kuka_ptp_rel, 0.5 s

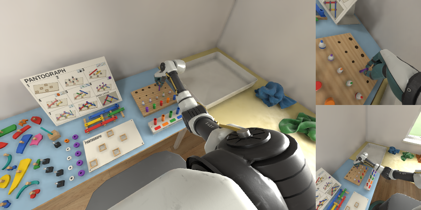R joints 33 20 70 37 -71 -32, 592 -348 77, 0 0 -100, 92 40 0, 0, tips 15 36 125, 16 58 126, 6 43 74, -10 40 66, -22 39 59. Torso joints 361. Base. Head -29 54. Camera 69 -40 702, 50 -28 -82, -48 -88 1

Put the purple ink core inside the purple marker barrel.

PTP_REL {A1 0.32, A2 0.52, A3 1.56, A4 0.73, A5 -2.03, A6 0.02}
SET_thumb({thumb_x 0.4, thumb_y 4.5, thumb_z -0.3})
SET_index({index_x 0.5, index_y -3.9, index_z -0.4})
SET_middle({middle_x 0.1, middle_y 0.2, middle_z -4.5})
SET_ring({ring_x 0.2, ring_y 0.3, ring_z -5.1})
SET_little({little_x 0.2, little_y 0.8, little_z -3.9})
